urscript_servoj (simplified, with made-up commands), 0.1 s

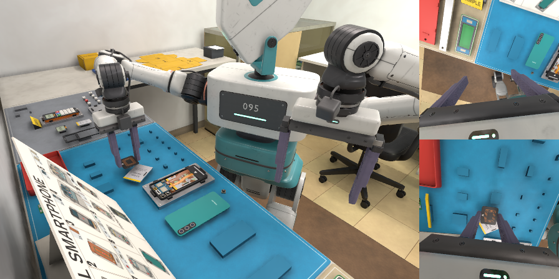R joints 131 69 -112 120 -69 97 -14, 360 -307 48, 0 1 -100, -89 45 0, 47. L joints 130 45 -95 99 -58 107 -122, 393 213 171, 0 0 -100, 0 -100 0, 128. Torso joints 209. Base. Camera 840 198 514, -77 -37 -52, -44 90 0
right: servoj([2.2830, 1.2002, -1.9484, 2.0898, -1.2087, 1.6935, -0.2406])
right: rq_move(161)
left: servoj([2.2706, 0.7839, -1.6661, 1.7365, -1.0038, 1.8723, -2.1223])
left: rq_move(0)
set_torso([0.209])
set_base([0.000, 0.000, 0.0000])

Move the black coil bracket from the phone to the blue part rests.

right: servoj([2.3119, 1.3476, -1.9527, 2.0764, -1.2659, 1.7949, -0.3738])
right: rq_move(170)
left: servoj([2.2703, 0.7833, -1.6666, 1.7373, -1.0047, 1.8722, -2.1218])
set_base([0.000, 0.000, 0.0002])
